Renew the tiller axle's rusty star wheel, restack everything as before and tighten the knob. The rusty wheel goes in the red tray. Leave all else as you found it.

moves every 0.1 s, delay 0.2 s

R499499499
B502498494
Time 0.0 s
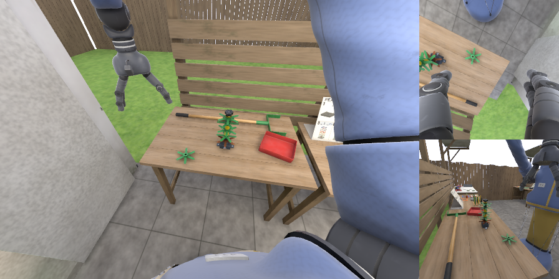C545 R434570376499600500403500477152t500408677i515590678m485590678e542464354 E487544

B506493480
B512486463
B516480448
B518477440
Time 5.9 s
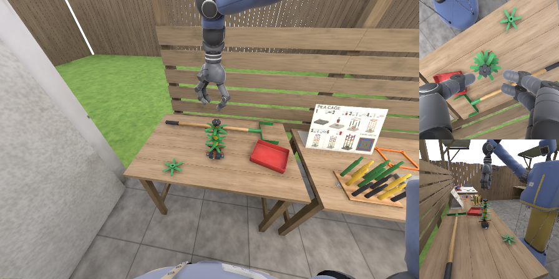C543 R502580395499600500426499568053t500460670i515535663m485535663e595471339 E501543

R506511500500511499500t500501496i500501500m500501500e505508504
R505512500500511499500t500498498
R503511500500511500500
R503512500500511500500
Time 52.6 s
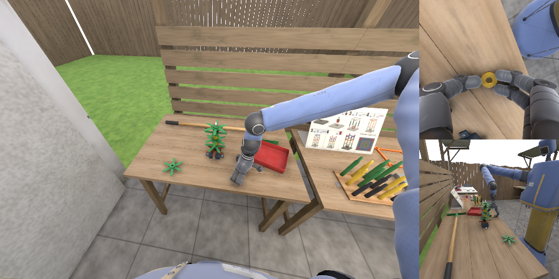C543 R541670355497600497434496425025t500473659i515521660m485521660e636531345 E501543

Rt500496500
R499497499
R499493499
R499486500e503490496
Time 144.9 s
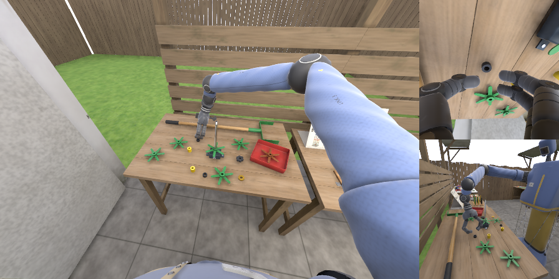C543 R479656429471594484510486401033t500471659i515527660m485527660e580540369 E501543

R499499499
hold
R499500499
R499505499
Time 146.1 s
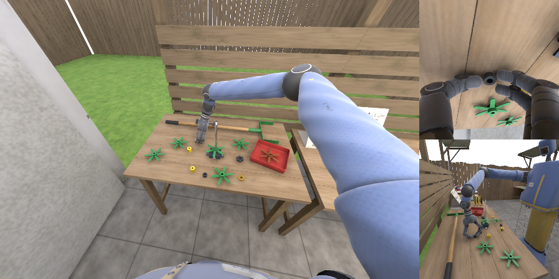C543 R478668429470594484511487401024t500476659i515523660m485523660e578547370 E501543

Rt500503500i500495500m500495500
Rt500504500i500495500m500495500
Rt500504500i500495500m500495500
Rt500499500i500499500m500499500
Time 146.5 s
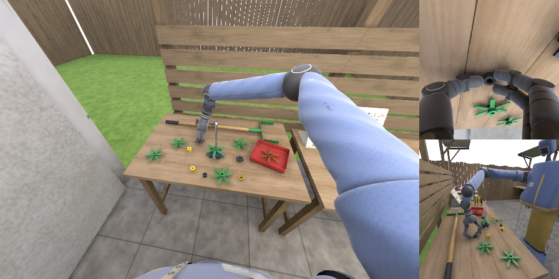C543 R478668429470594484511487401016t500479659i515517660m485517660e578547370 E501543

Rt500502498i500498498m500498498
Rt500504497i500496497m500496497
Rt500507496i500494497m500495497
hold
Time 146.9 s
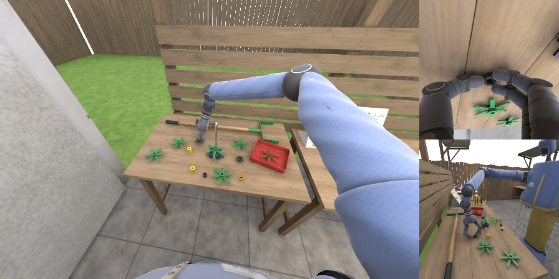C543 R478668429470594484511487401013t500479658i515516660m485515660e578547370 E501543

Rt500507497i500493497m500494497
hold
R499496499
R499491499
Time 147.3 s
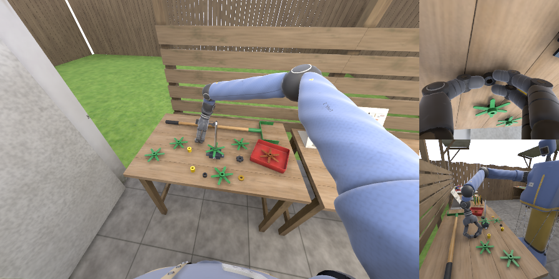C543 R478668429470594484511487401013t500480658i515516660m485515660e578547370 E501543

R500481499
R501472498500501500500
R504461495500505500500
R507454489500508500500
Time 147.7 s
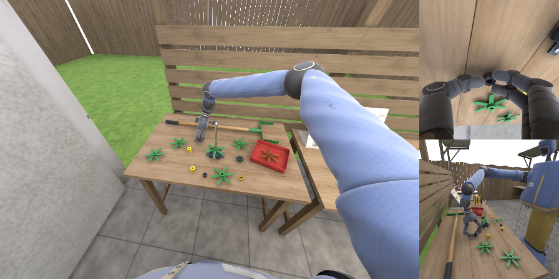C543 R478664429470594484511487401013t500480658i515516660m485515660e579545370 E501543

R511449484499509500500e530474491
R513449481499509500500
R514449481499509500500
R515451480499508500500
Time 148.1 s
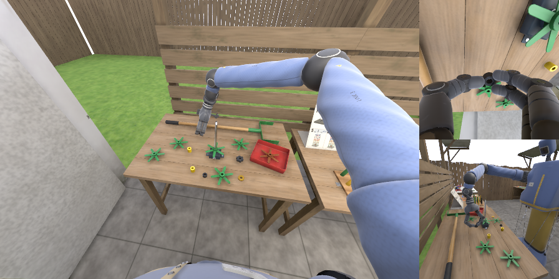C543 R482644424468594488499487401013t500480658i515516660m485515660e589536367 E501543

R515450480499507500500
R515449480498508500500
R515450479498508500500e524477485
R516451479499508499500
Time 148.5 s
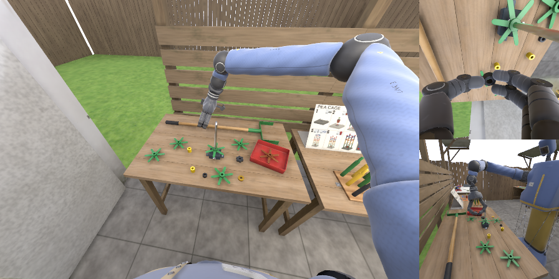C543 R488626417467594491488487402013t500480658i515516660m485515660e604526361 E501543

R519452476499508499500
R521456474499509500500
R523467472499511500500
R524480472498512500500
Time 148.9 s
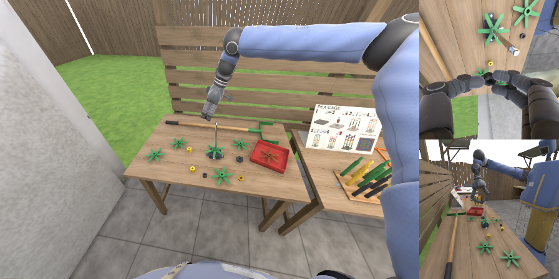C543 R496603407466594496474486404013t500480658i515516660m485515660e616516353 E501543

R519495477498511500500e528503484
R513507483498509500500e521507489
R505512491499506500500
R501510497
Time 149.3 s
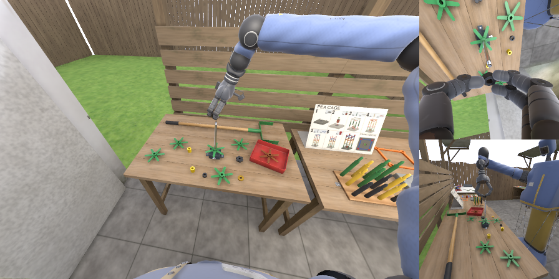C543 R505596398465594500460485409013t500480658i515516660m485515660e629514345 E501543

hold
R499500499
hold
hold
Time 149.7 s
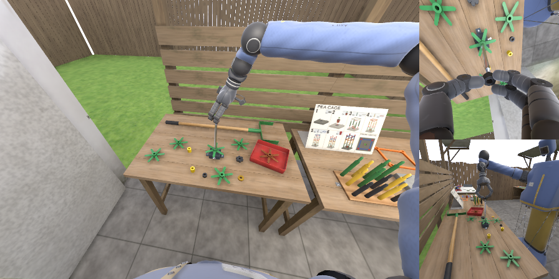C543 R506600396465594501455484412013t500480658i515516660m485515660e632516344 E501543

R499499499
R499501499
R500504499500501499500
R500505499
R499505499
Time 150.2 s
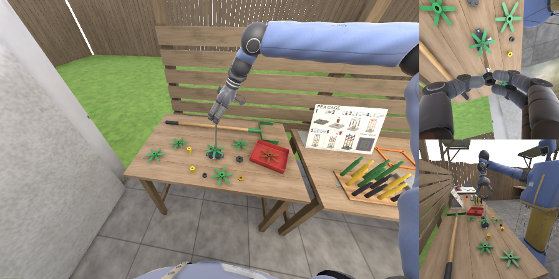C543 R506601396465594501456484412013t500480658i515516660m485515660e632517344 E501543

R498504498
R499504498501500500500
R499505499
R499505499
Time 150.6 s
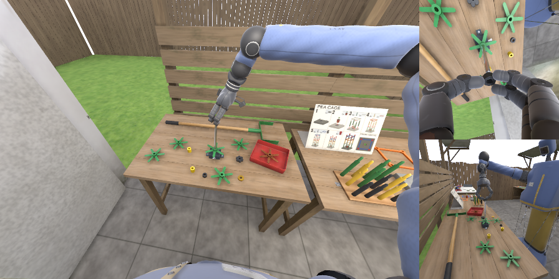C543 R507603396466594501455484412013t500480658i515516660m485515660e632518344 E501543

R498504499
R499504499
R499504499
R499503499
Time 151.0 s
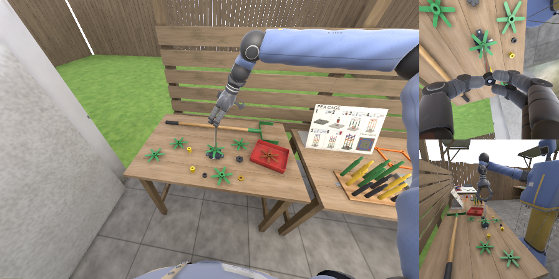C543 R507606396466594502455485412013t500480658i515516660m485515660e632519345 E501543

hold
hold
hold
R499505499
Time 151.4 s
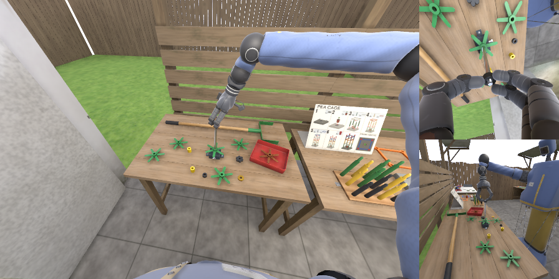C543 R507608396466594502455485412013t500480658i515516660m485515660e632520345 E501543

R499513499
R499522499t500506498i500493496m500493496
R499527499e501514503
R499530498
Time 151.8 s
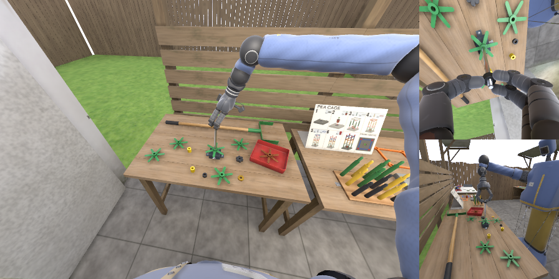C543 R507610396466594502455485412013t500480658i515516660m485515660e633522346 E501543

R499530498
R499531498
R499531499
R499531499
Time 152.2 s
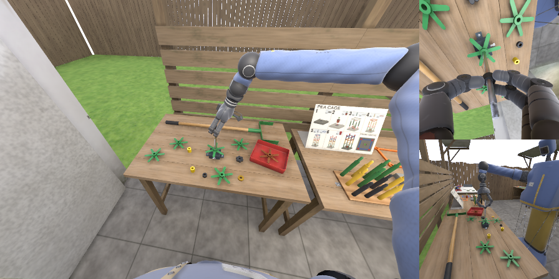C543 R507623396466594502455485412013t500480659i515515660m485515660e633528347 E501543

R499530499e500518503
R499530499e499516503
R499530499
R500528498
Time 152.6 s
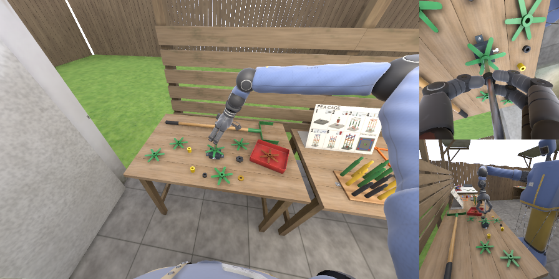C543 R507637396466594502455485412013t500480659i515515660m485515660e632537349 E501543

R500524499
R499516499
R499509499t500505498i500495497m500495497
Rt500502499i500498499m500498499
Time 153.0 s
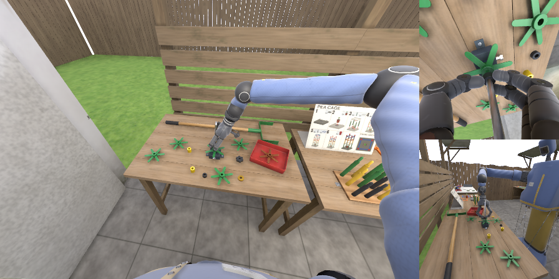C543 R507649396466594502455485412013t500480659i515515660m485515660e632544350 E501543

R499501499t500499500i500501500m500501500
Rt500498500i500502500m500502500
Rt500496500i500504500m500504500
Rt500495500i500505500m500505500
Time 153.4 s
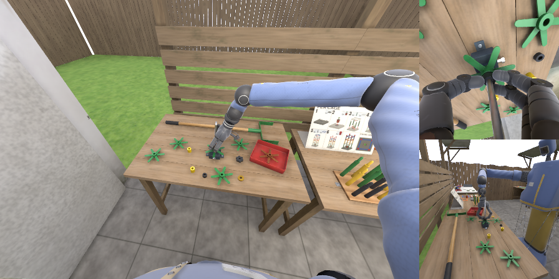C543 R507652396466594502455485412013t500479659i515516660m485515660e631545350 E501543

Rt500492500i500510500m500511500
Rt500495500m500509500
hold
hold
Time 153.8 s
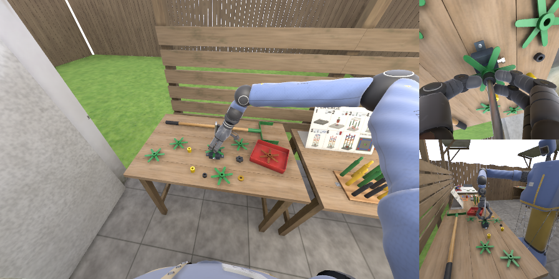C543 R507652396466594502455485412022t500475659i515520660m485519660e631546350 E501543

hold
R501493498t500498500i500503500m500503500
R503486496
R505479491500501499500e508488494
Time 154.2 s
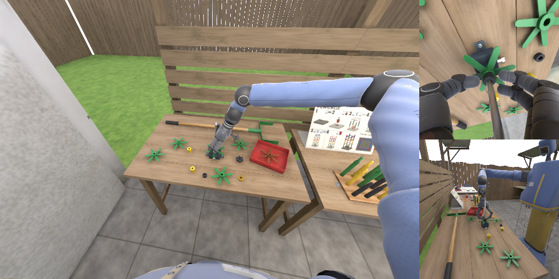C543 R507652396466594502455485412033t500471659i515527660m485527660e631546350 E501543

R505476485500502499500e511487492
R503479478501503499500e512489491
R499487472501503499500e510495493
R494494466500503499500e506498496
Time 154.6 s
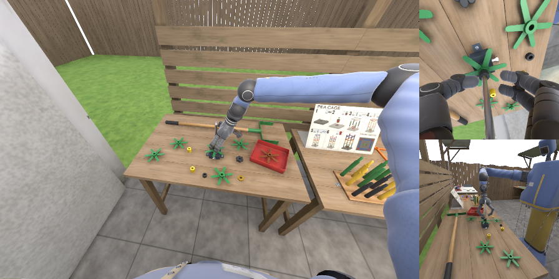C543 R509645392466594503453486413038t500469659i515530660m485530660e635541348 E501543

R488496463500503499500e500499500
R478500462500503499500e490501507
R468502465500503499500e477501515
R459504479500503499500
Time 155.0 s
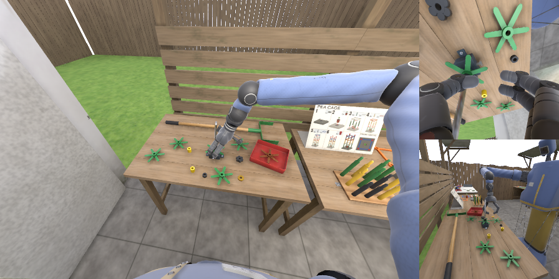C543 R507641379467594506449487415038t500469659i515530660m485530660e636539346 E501543

R452504495500503499500
R450504511500503499500
R452502523501503499500e452502523
R455501531e456501519
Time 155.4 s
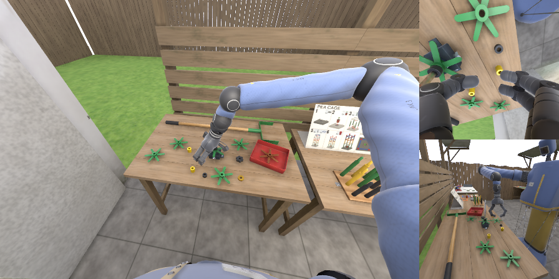C543 R491643371469595507444488418038t500469659i515530660m485530660e622539355 E501543

R458501535501502500500e458504516
R461502539501502500500e460506514
R463502542501502500500e461504512
R465503543502502500500e463503510
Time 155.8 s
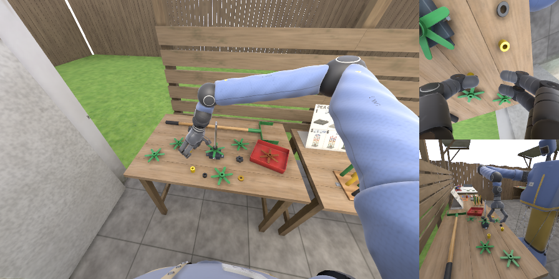C543 R470645385471595509441489420038t500469659i515530660m485530660e602540364 E501543

R466505545502502500500
R468506546502502500500
R471509545
R475514541502502500500
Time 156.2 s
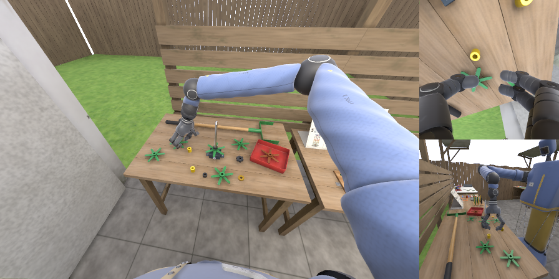C543 R455647404472595510439490421038t500469659i515530660m485530660e584540369 E501543

R480518534502503500500e469512504
R488518522
R495514510
R499507503501501500500
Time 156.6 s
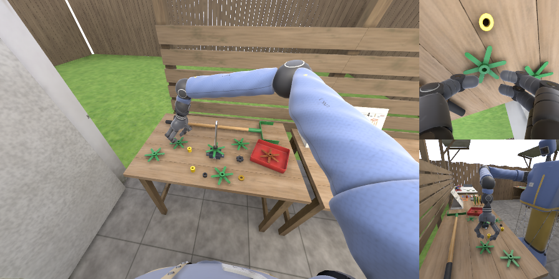C543 R446652418472595511437491423038t500469659i515530660m485530660e569544371 E501543

hold
hold
hold
hold
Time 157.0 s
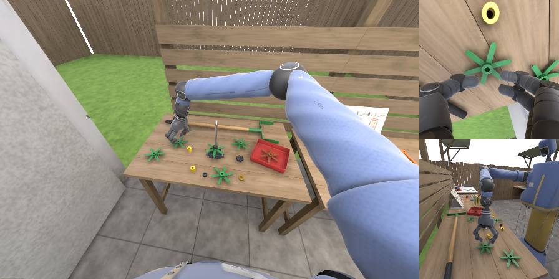C543 R445655421472595512436491424038t500469659i515530660m485530660e566546371 E501543

hold
R500499499
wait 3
R499502500500498500500
R499505500500496500500
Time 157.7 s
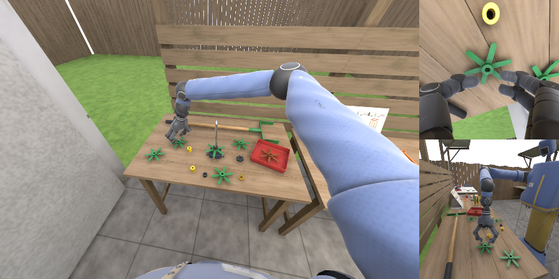C543 R445656421472595512436491424038t500469659i515530660m485530660e566546371 E501543

R499511499500493500500
R499515499500492500500
R499517499500494500500
R499515499
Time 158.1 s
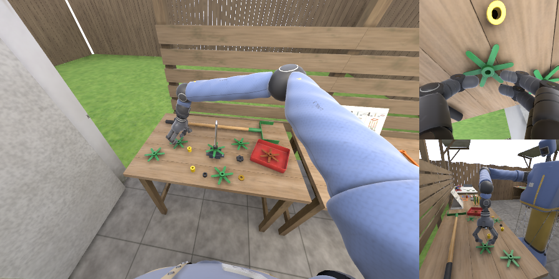C543 R445658422472595511441491420038t500469659i515530660m485530660e566548372 E501543

R499510499
R499506499501500500500t500506500i500496500m500495500
Ri500495500
Ri500495500m500495500
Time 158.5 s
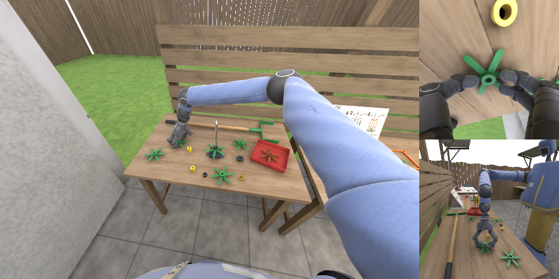C543 R445665422471595509445491417038t500469659i515530660m485530660e565552372 E501543

Rt500503500i500495500m500495500
Rt500497500i500495500m500495500
Ri500495500m500495500
R500500499i500495500m500495500
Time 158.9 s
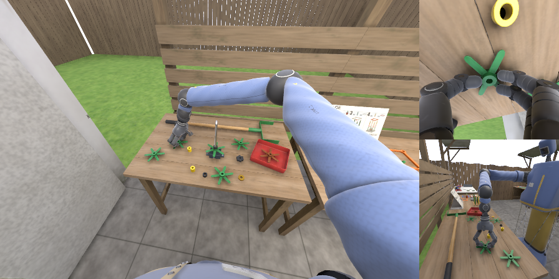C543 R445665422471595510445492417027t500475658i515525660m485525660e565552372 E501543

Ri500495500m500495500
Ri500500501m500495500
Ri500501500m500495500
R499500499m500495500
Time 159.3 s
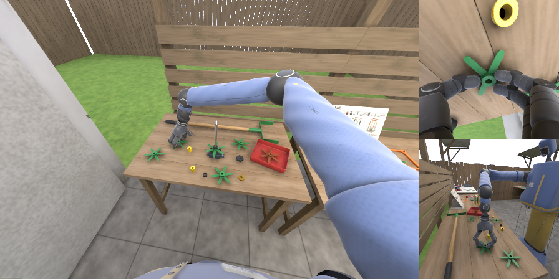C543 R445665422471595510445492417024t500472658i515519660m485518660e565552372 E501543

Rt500505499i500498499m500498498
Rt500510497i500493497m500494496
Rt500514494i500489495m500491494
Rt500514494i500489495m500489494
Rt500514494i500487495m500487494
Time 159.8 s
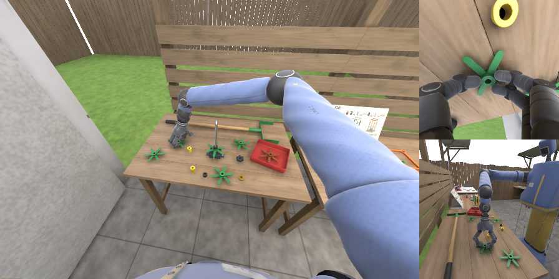C543 R445666422471595510445492417020t500474658i515519660m485516660e565552372 E501543

hold
R499499499
R499497499m500488493
R499492499
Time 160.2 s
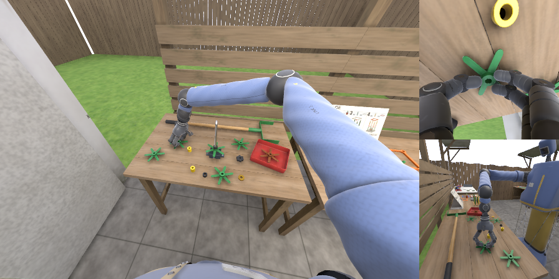C543 R445665422471595510445492417019t500475658i515518660m485516661e565552372 E501543

R499482499
R501471498500501500500t500513494i500489494m500489493
R509460495500503500500t500511495i500490495m500490494e512477498
R517454492500505500500t500513494i500489494m500489493e522471496
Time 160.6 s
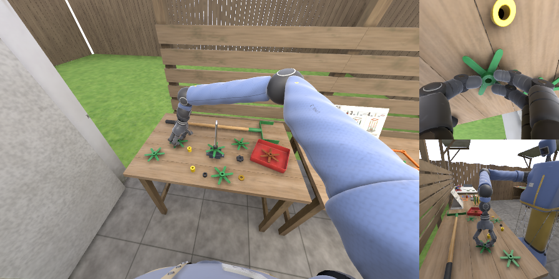C543 R445662421471595510445492417019t500475658i515518660m485516661e566550371 E501543

R525453488500505500500t500514493i500488493m500488492
R530456485500504500500
R532456484500504500500
R532457484499504499500
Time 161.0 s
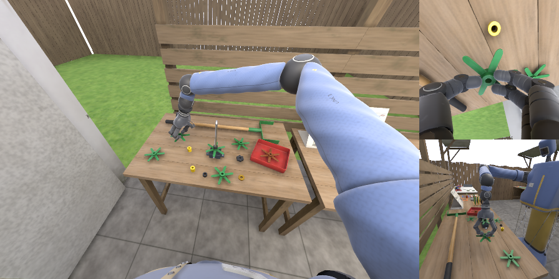C543 R451647419471595511441492420019t500475658i515518660m485516661e576539370 E501543

R532457485499504499500
R531456485499504500500e533475487
R532455484500504500500e534474485
R532455484500504500500e532476484
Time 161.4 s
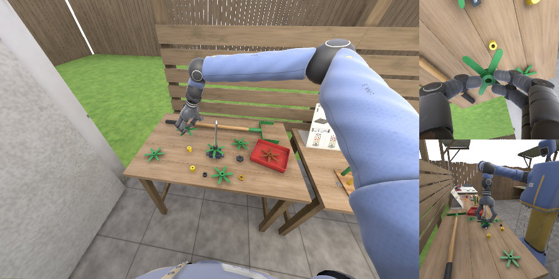C543 R466627412472595514436492424019t500475658i515518660m485516661e591529365 E501543

R533457484499504499500e532479483
R533456485499504499500e532478481
R535458485499504500500e533479479
R537462484500505500500
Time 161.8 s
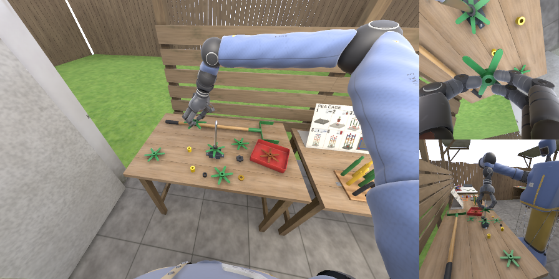C543 R480609406472595516431492428019t500475658i515518660m485516661e605518358 E501543

R540469484500506500500e537477473
R539480484499507499500e533474472
R532495487499507499500e527489480
R522508491500506500500e520505489
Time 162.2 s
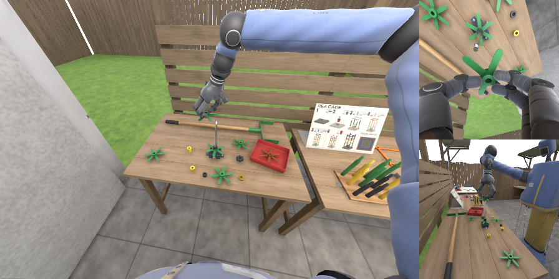C543 R496594399473595518426492433019t500475658i515518660m485516661e620509348 E501543

R511513496500504500500
R503510498
R499504498499500499500
R498500498
